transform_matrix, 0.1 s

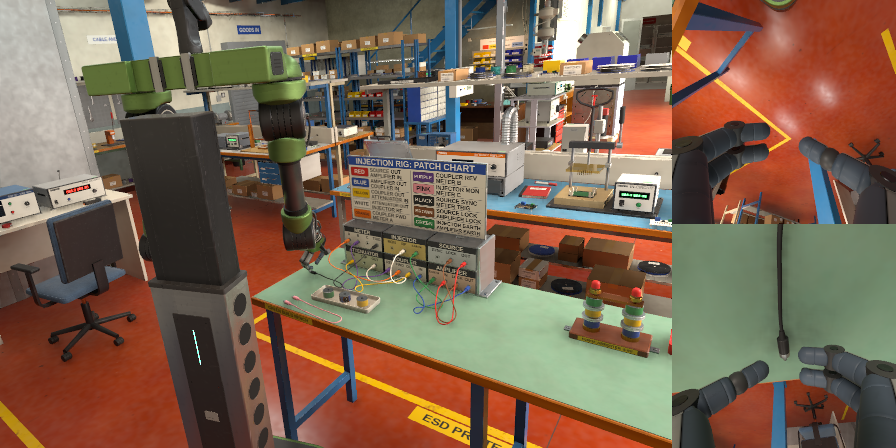R 556 -35 37, 10 26 -96, -93 36 0, 27, tips 0 -23 130, 12 22 130, -12 22 130. L 372 319 135, 25 11 -96, -42 91 0, 27, tips 0 23 129, 12 -21 131, -12 -21 131. Base. Camera -1069 -805 838, 88 35 -33, 34 -94 -9
right matrix: -0.344 -0.934 0.097 0.556 -0.897 0.357 0.260 -0.035 -0.278 0.002 -0.961 0.037; gripper: 0.027; thumb: 0.000 -0.023 0.130; index: 0.012 0.022 0.130; middle: -0.012 0.022 0.130
left matrix: -0.871 -0.422 0.251 0.372 -0.406 0.907 0.114 0.319 -0.275 -0.003 -0.961 0.135; gripper: 0.027; thumb: 0.000 0.023 0.129; index: 0.012 -0.021 0.131; middle: -0.012 -0.021 0.131
base: 0.000 0.000 0.000

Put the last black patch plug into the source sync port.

right matrix: -0.344 -0.934 0.097 0.556 -0.897 0.357 0.260 -0.035 -0.278 0.002 -0.961 0.033; index: 0.012 0.022 0.131
left thumb: 0.000 0.023 0.130
